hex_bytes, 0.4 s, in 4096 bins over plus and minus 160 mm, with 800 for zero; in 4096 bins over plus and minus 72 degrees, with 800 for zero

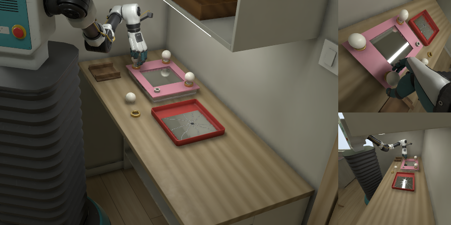R -102 937 1878, -24 92 29, 58 38 -72, 55, tips 15 12 124, 24 82 126, 6 81 126, -10 40 64, -22 39 58. Base. Camera 1033, 3 55 83, 100 -6 0

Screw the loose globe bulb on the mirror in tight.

7F97FB7FB7F75F02FB6E48008008008008008008008008008017FF814800800800800800800
